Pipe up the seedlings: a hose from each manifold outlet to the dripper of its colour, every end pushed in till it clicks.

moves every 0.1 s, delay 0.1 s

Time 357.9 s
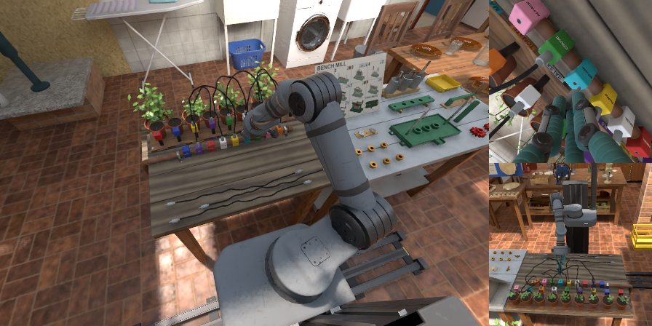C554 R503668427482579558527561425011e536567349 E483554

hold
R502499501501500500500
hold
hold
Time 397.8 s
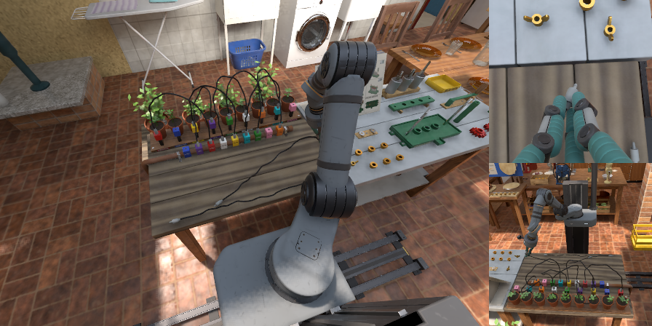C554 R585663409532594510576480439010e557555357 E483554

R491490530514517520500
R491492530515517520500
R491493530514517520500
R490493531514517520500
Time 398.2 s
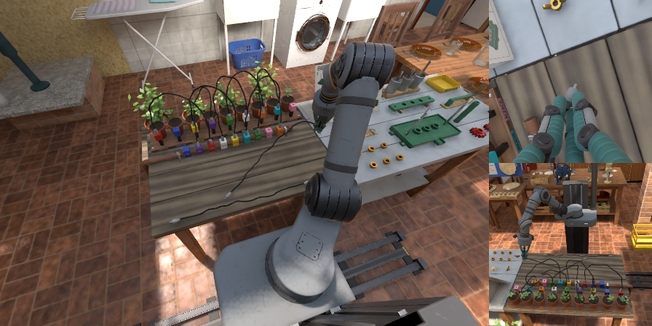C554 R581658422509596525559515420010e564556355 E483554

R488494533514517521500
R488496535515517521500
R487498538515517520500
R486500542514516519500
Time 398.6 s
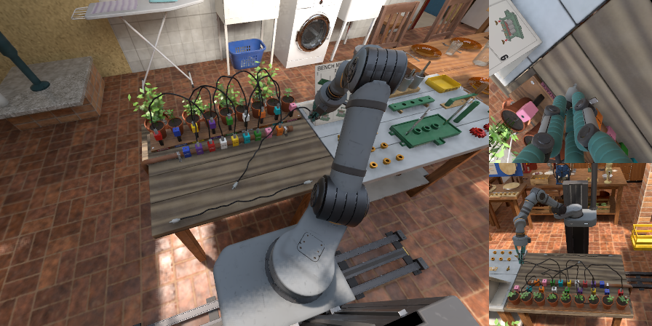C554 R577655437490589545528546416010e571560356 E483554

R483503549509511514500
R481506553505506508500
R480507552
R482506545
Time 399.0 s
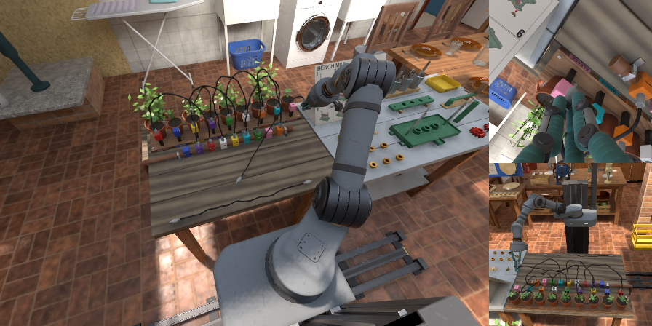C554 R570656458482581556508558419010e569571367 E483554

R487504535
R491504526
R494504514
hold
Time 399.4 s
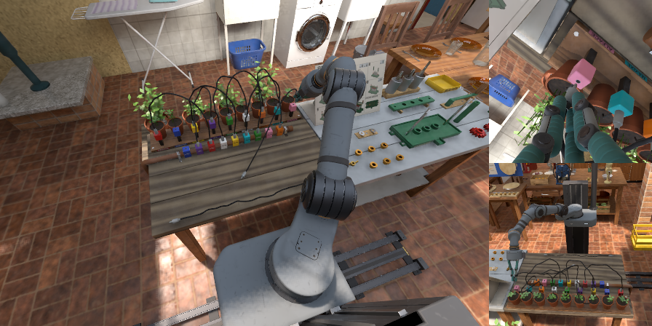C554 R565657472483581556508558419010e565581376 E483554

hold
hold
hold
hold
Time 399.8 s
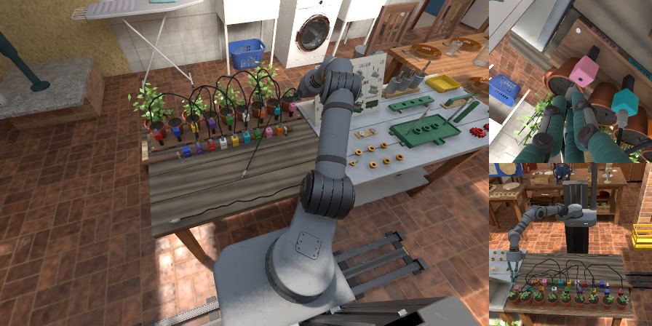C554 R565657473483580557508559419010e565581376 E483554

R500501500
R499501500
hold
hold
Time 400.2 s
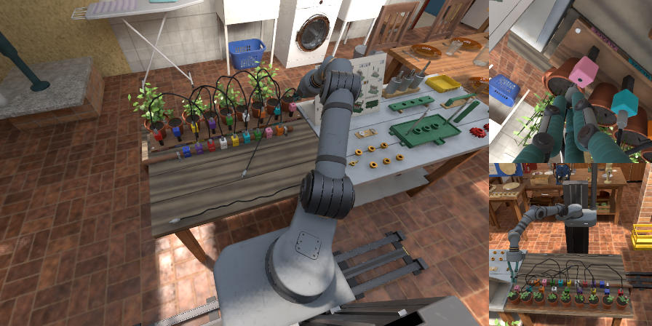C554 R565658473483581557508558419010e565582376 E483554

hold
hold
hold
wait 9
R501504499500500503500
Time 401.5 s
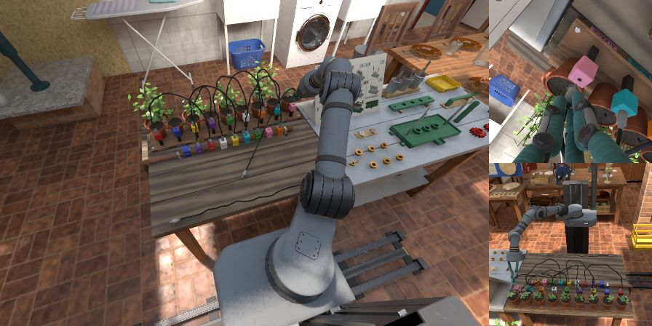C554 R565658473483581557508558419010e565582376 E483554

R502507498500500504500
R501507500500500503500
R499506502
R498506502
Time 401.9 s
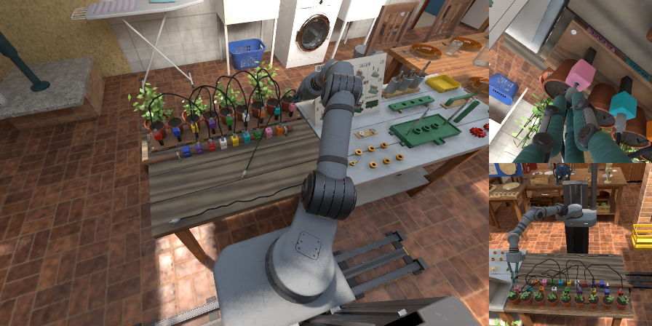C554 R565660473479580556506558419010e566584376 E483554

R500506500
hold
hold
hold
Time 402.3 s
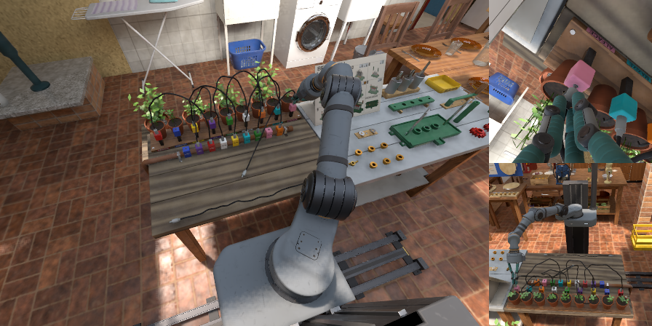C554 R565661473479579557505559420010e567585376 E483554

hold
R500503499499500500500
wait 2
R500506499
R500509499
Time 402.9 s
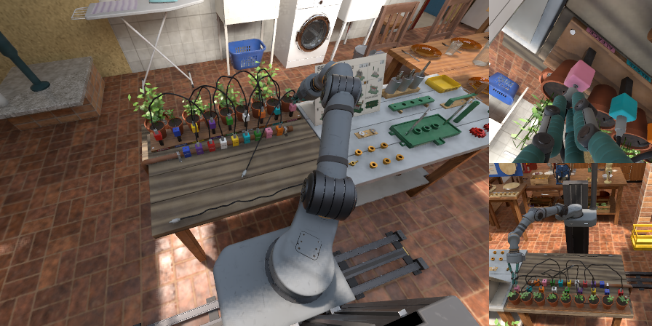C554 R565661473479579557505559420010e567585377 E483554

R500512498
R500515498
R500517498
R500520498
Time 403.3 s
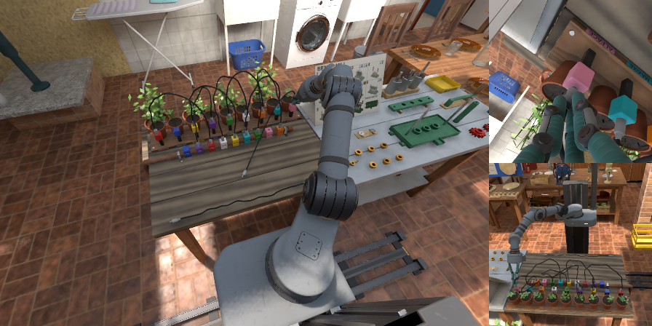C553 R565662474479578559505561421010e567585377 E483554

R500523498
R500526498
R500524497
R499525497
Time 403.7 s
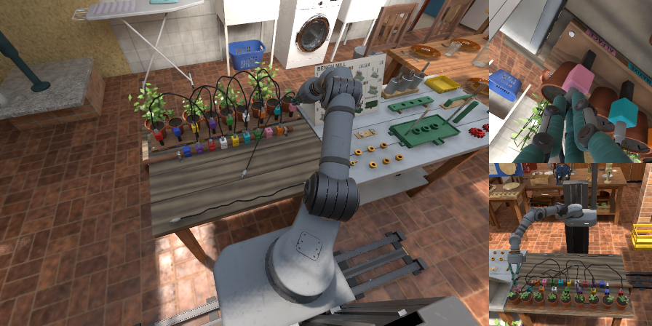C553 R565664474479577560505562422010e568586378 E483554

R500517498
R500505499
R500501499
hold
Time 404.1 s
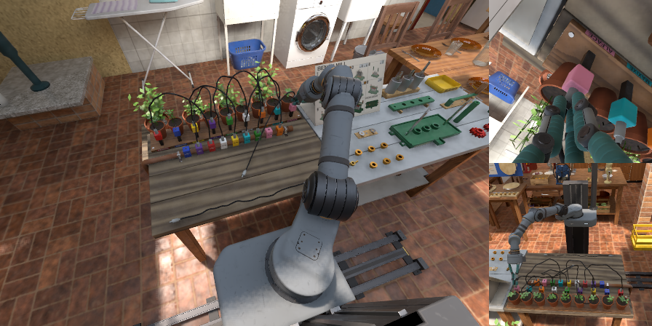C554 R565663472479580557506559419010e567585376 E483554

hold
hold
hold
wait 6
R500500500499500500517
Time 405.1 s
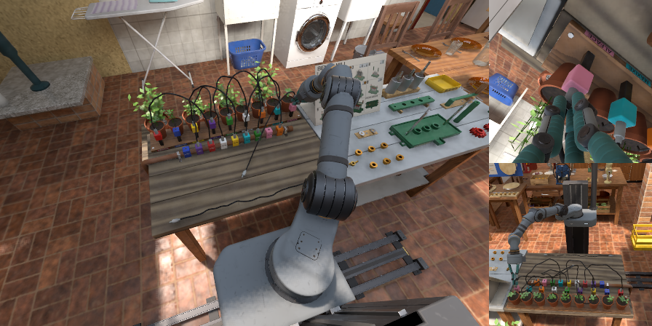C554 R565663473480580557505559419010e567586377 E483554

R500499500
R501497500
R501495498
R503488492
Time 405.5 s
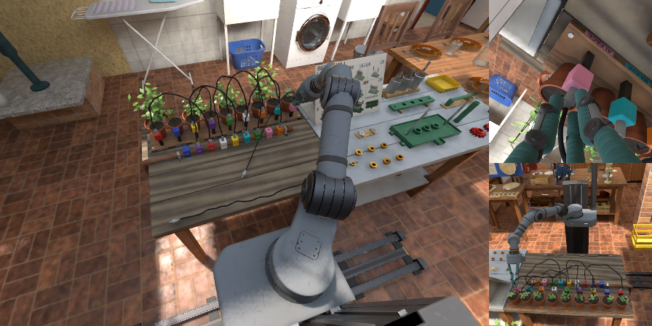C554 R565662472480580556505558419027e567585376 E483554

R506479485
R509466477
R511458470
R512453464
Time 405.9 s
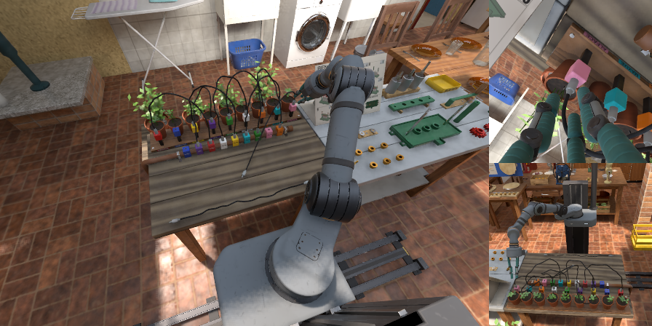C554 R569649463480580557505559419027e569571367 E483554

R513454460
R509464452498500501500
R500478444496500502494
R481493444489503506500
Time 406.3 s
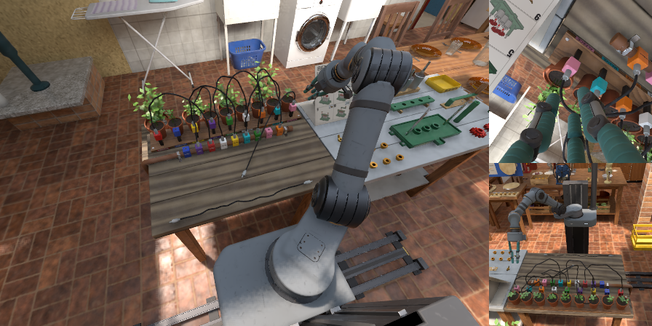C554 R572634443480580556504558418027e571554349 E483554

R463504449481507511500
R452511457475509513500
R452513463473509513500
R453513467473509511500
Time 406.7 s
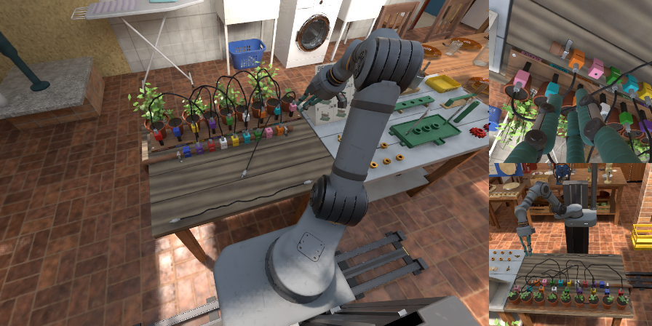C554 R555637424470590532486529405021e564549346 E483554

R454514470472508508500
R454516473471507505500
R455519475470506503500
R457522476469505502500
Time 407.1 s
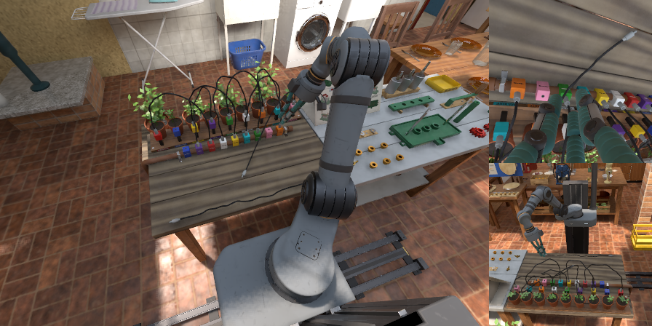C554 R536643412464593498474487404021e555555358 E483554

R459524476470505502500
R460529477471505502500
R462533478471505502500
R464540479471504502500
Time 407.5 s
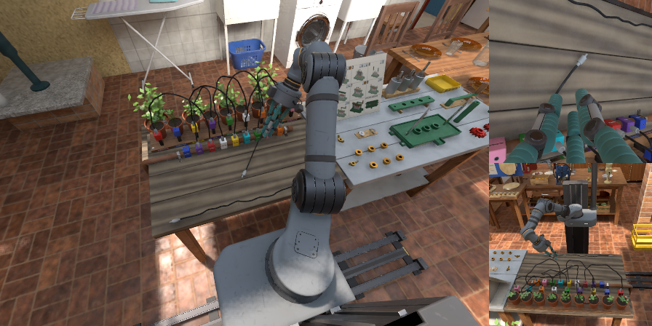C554 R518655402460583460468447421021e546573376 E483554

R468546481472504502500
R474548483476504501500
R482545488483504501500
R490539491491502501500
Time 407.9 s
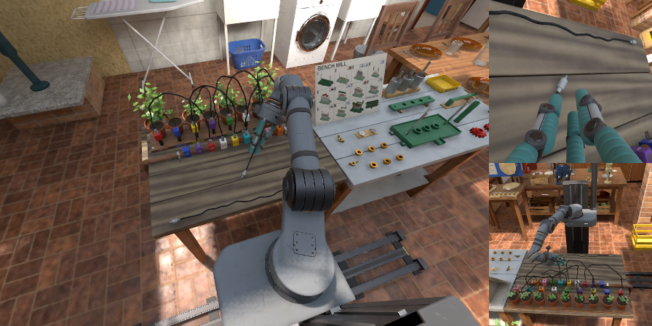C554 R507675395456563436465423447021e539607387 E483554

R495531495
R497517498
R499506501501501500500
hold
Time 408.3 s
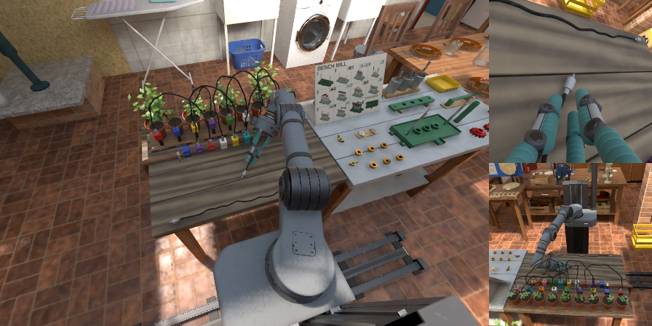C554 R505683393456561435466421449021e538615387 E483554

hold
hold
hold
R501499500
hold
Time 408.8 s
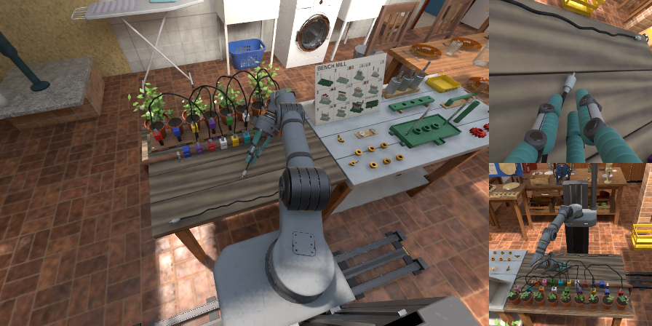C554 R506683393455562435465421449021e538615387 E483554

hold
hold
R495500493500499500500e493486503
R490502485500498500500
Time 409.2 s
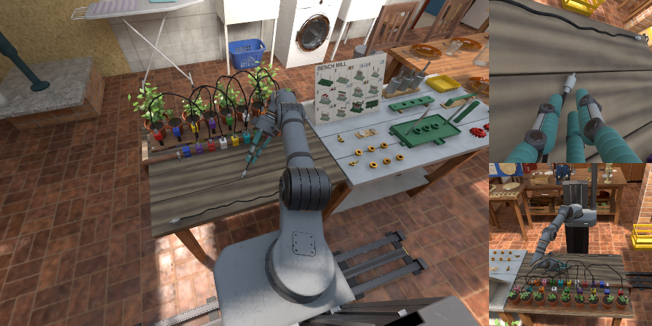C554 R505683392455561435466421449021e537613387 E483554

R488507482500498499500
R491511485
R496513491500499500500
R498512496
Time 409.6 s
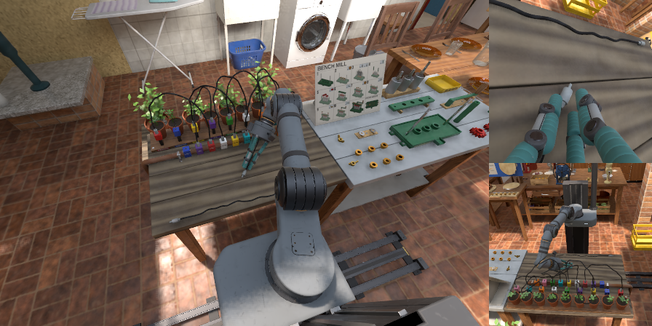C554 R501687386457562434467421448021e533607387 E483554

R498508497
R498505495500500500492
R498504495
R498503495500500500480
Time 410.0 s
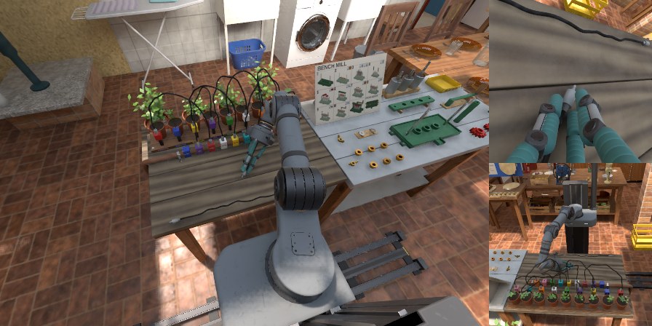C554 R501690384457561434467421448015e533608388 E483554

R498502497
R499502498
hold
hold
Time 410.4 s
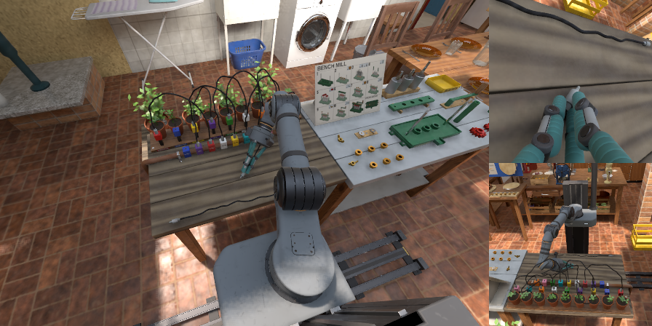C554 R500690384457561434467421448011e532607387 E483554

hold
R499502499
hold
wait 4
R500488500504498495500
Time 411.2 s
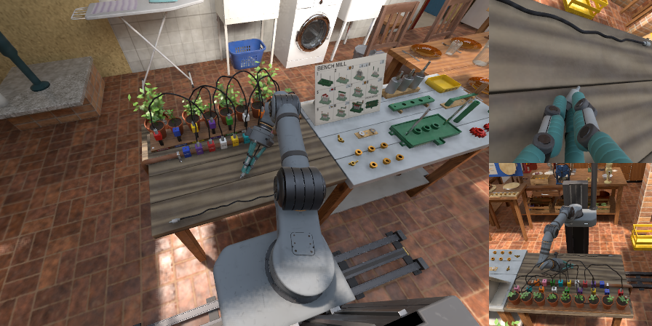C554 R500690384457561434467421448010e532607387 E483554

R501475501508496490500
R504467503512493484500
R507468505514492480500
R510471509515491478500
